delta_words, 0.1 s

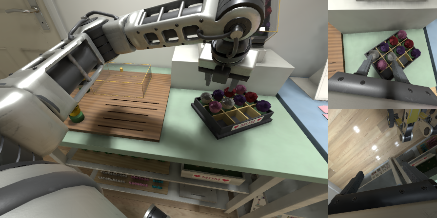R 401 249 -122, 0 100 0, -85 0 53, 110. L 163 207 335, 24 86 44, 88 -1 -47, 54. Base. Head 32 42. Camera 342, 0 68 74, 100 0 0

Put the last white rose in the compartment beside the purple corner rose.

R right 0 tipaway 0 L left 54 down 4 away 4 tipnear 1 cw 1 tipleft 1
